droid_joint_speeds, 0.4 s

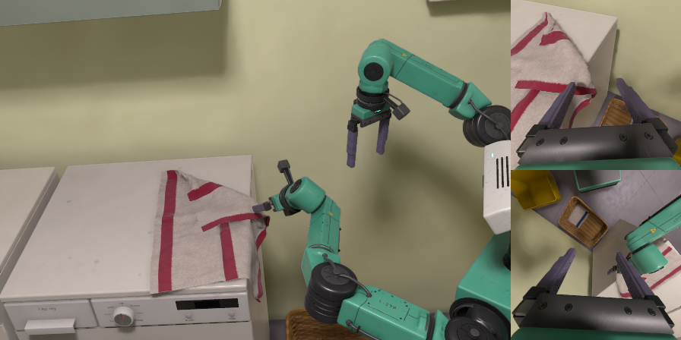R joints 147 12 -130 42 -38 114 -141, 447 -94 1080, 6 0 -100, 28 96 2, 80. L joints 102 19 -102 79 60 -47 -122, 693 -23 880, 74 -28 -61, -35 -94 0, 80. Torso joints 539. Camera -108 875 1799, 57 -60 -56, -76 -64 -8

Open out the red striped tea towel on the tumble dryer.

[0.12, 0.14, 0.04, 0.23, -0.08, -0.21, 0.73, 0.00, 0.13, 0.41, 0.05, 0.33, -0.14, -0.17, 0.14, 0.00, 0.000]
